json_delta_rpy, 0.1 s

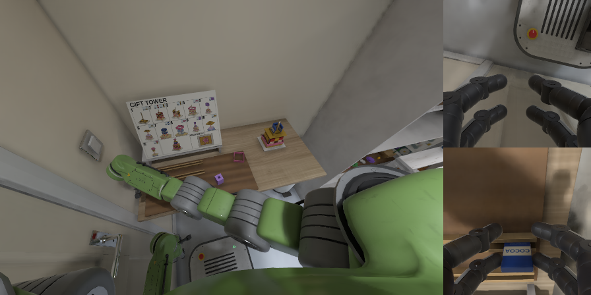R 486 268 901, 17 0 -98, 0 100 0, 28, tips 18 -22 146, 18 22 146, -18 23 146, -18 -24 147. L 195 192 690, 0 0 -100, -98 -20 0, 21, tips 18 18 146, 18 -18 147, -18 -18 147, -18 18 147. Base. Head -14 53. Camera 103 -15 1620, 58 -14 -80, -24 -97 0

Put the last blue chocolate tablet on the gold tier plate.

{"right": {"position": {"x": 0.6, "y": -0.1, "z": 2.3}, "grip": 0.06, "thumb": {"thumb_x": 0.0, "thumb_y": 2.2, "thumb_z": -0.1}, "index": {"index_x": 0.0, "index_y": -2.7, "index_z": -1.3}, "middle": {"middle_x": 0.0, "middle_y": -2.6, "middle_z": -1.5}, "ring": {"ring_x": 0.0, "ring_y": 3.1, "ring_z": -1.0}}}
